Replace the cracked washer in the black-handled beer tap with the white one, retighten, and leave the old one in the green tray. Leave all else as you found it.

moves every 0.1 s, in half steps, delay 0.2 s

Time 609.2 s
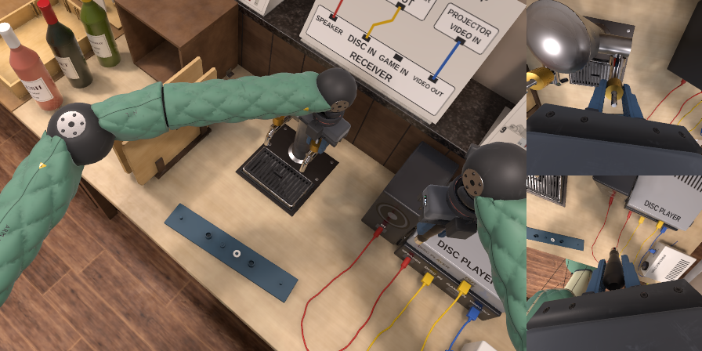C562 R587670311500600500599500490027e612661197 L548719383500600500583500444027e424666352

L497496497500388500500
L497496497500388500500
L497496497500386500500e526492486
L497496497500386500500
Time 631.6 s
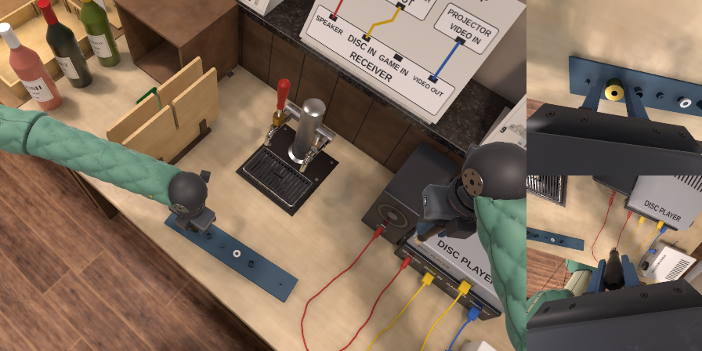C562 R587670311500600500599500490027e612662197 L472760343500600500584500446039e350684368

L515412506e516452496
L532414514500502500500
L548422524
L564430534500504500500
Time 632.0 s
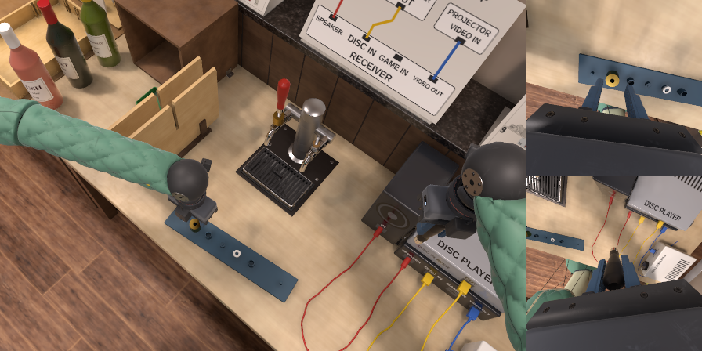C562 R587670311500600500599500490027e612662197 L475746344500600500584500446039e351676367

L574432541500506500500
L578430542500506500500
L582428543500506500500
L582428543502506499500
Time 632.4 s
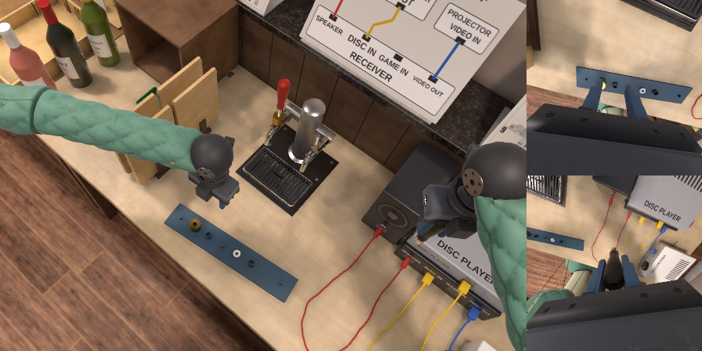C562 R587670312500600500599500490027e612662197 L491730353499600499582500443039e365669367

L578432542502506499500e587480488
L578430542500506498500e588476485
L582430543500506500500
L582434543
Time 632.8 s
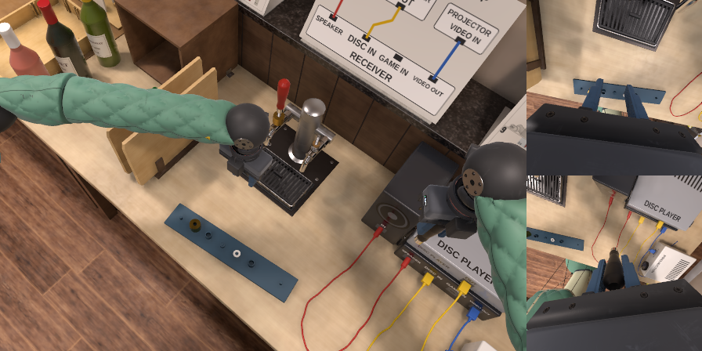C562 R587670311500600500599500490027e612662197 L508716362500600500579500439039e381663364

L586436546502504499500
L587444548502504499500
L591456549502504499500
L595474550
